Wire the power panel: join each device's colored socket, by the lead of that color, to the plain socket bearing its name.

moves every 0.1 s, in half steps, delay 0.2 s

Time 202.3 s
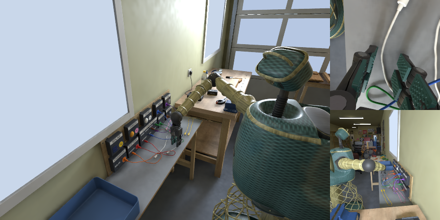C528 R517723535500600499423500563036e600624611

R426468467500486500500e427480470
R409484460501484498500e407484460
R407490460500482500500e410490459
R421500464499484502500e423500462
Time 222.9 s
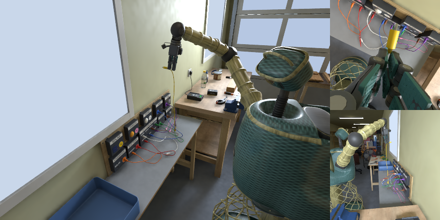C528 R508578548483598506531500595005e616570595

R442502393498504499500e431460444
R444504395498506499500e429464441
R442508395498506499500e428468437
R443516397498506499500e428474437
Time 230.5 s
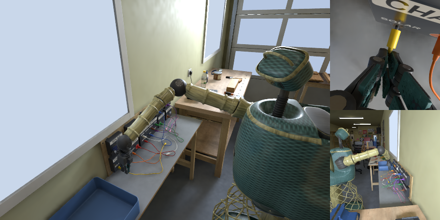C528 R431716462488599507551500586005e520607528

hold
hold
R502504501505500512500
R509504496511500520500
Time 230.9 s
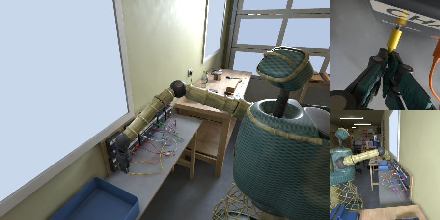C528 R431716462491599505551500586005e520609529

R511500497508500515500
R507496496
R502498499
R498500501
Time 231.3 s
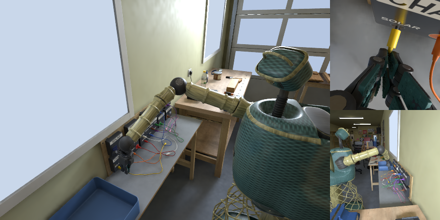C528 R432717462481598510550501586005e520604527

R493500504501500498500
R490500506499500496500
R488500505496500493500
R488500507492500490500
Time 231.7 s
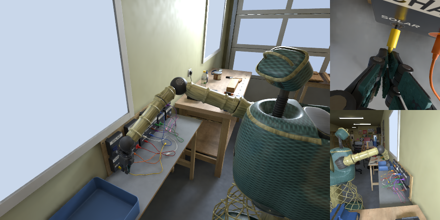C528 R432716462482598510551500586005e520604527

hold
hold
hold
R499500502496500493500
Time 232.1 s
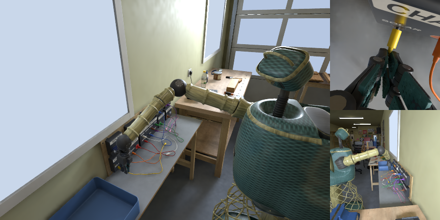C528 R431716462488599506551500586005e520607528

R506500500494500486500e497526512
R507502498494500490500
hold
R503500497
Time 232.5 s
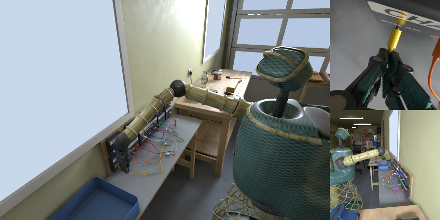C528 R431716462493600504551500586005e520610530

R499500498501500498500
R496500501
R493502502
R490502506
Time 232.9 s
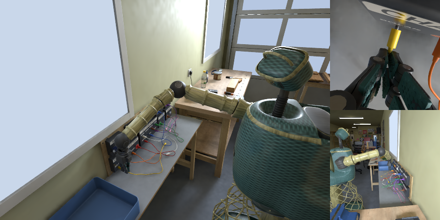C528 R431716462495600503551500586005e519611530

R488502507
hold
hold
R501500504503500505500
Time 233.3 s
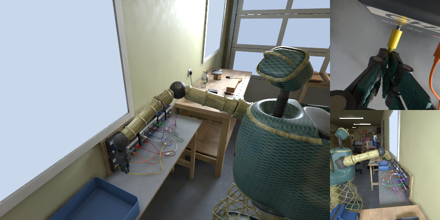C528 R431716462496600503551500586004e519612529

R510498503504500509500
R512498503
R506496500
R502500499
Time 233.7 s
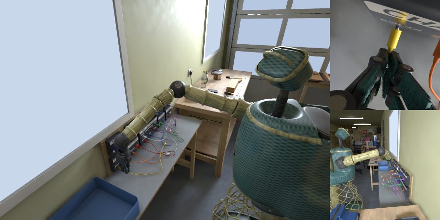C528 R431717462493600504551500586005e520610530

R498500499
R495500503
R493500504
R490502506
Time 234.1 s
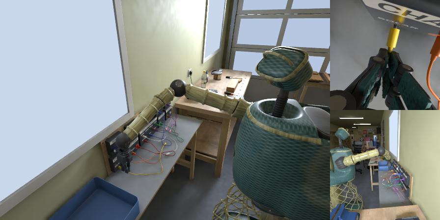C528 R432716462492600504551500586004e520609530

R488504507
hold
hold
hold
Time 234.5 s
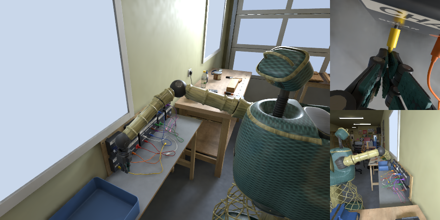C528 R431716462493600504551500586004e520610530

R495500503
R499500498502500501518
hold
hold
hold
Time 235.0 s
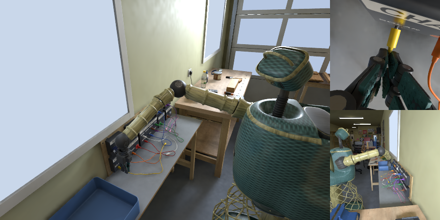C528 R431716462493600504551500586005e520609529

hold
hold
R500502500498496499500
R499502502497494497500
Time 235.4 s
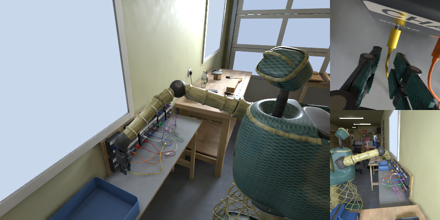C528 R431716462493600504551500586024e520609529

R499502502499496498497e500514508
R499500502500498500497
hold
hold
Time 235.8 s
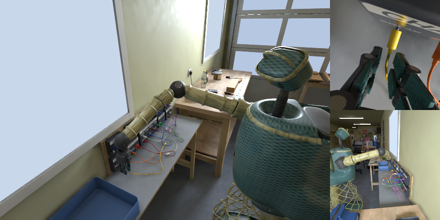C528 R431717462494600503548500588021e519611530

R501498498500500500479
hold
hold
R500500500
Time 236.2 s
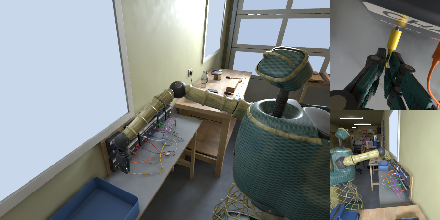C528 R431717462494600503548500588005e520611531

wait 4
R499500502
hold
hold
R493500504
R485498508501502502500
R482498512503502505500
R480498511502500507500
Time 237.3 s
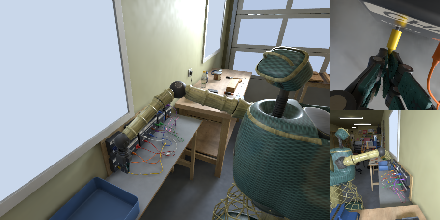C528 R431717462494600503548500588005e519611530

R487498509
R485498508
hold
hold
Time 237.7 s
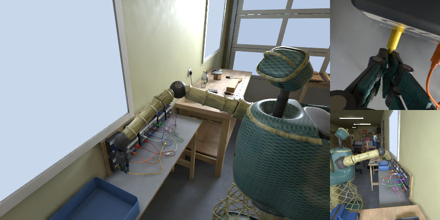C528 R430717463493600503548501588005e519611530

R493500502501500502500
R501500498500500500500
R503500497
R502500499501500498510
R501500498
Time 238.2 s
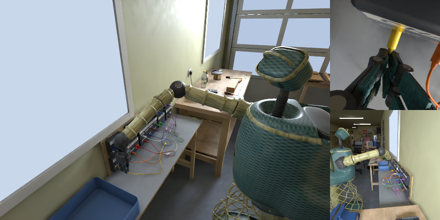C528 R430717463493600503548501588005e519611530

R498500499
R498500499
hold
hold
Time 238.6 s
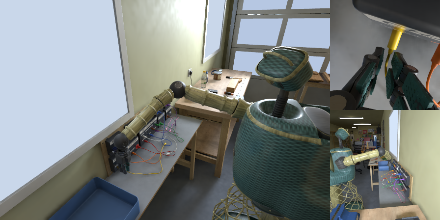C528 R430717463494600504548500588016e519611530

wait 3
R509488496
R520476495500502500500e509480511
R540456499500512500500e519460522
R560446506501526498534e529444531
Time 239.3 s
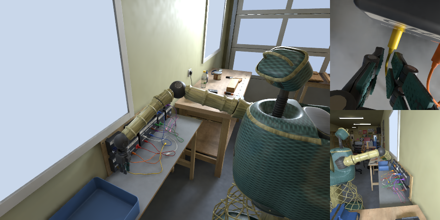C528 R431716462494600503548500588016e519610530

R583444523499540498500e542428545
R601456534497552497500e551428556
R612472543497560495500e556432559
R616486546497564495500e559438558
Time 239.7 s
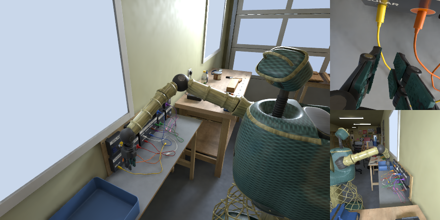C528 R443706464495600504562500578035e526599536

R614492546495564495500e560442554
R614492546495560495500e562446552
R605490541497550495500e560452548
R588492535497538497500e551462539
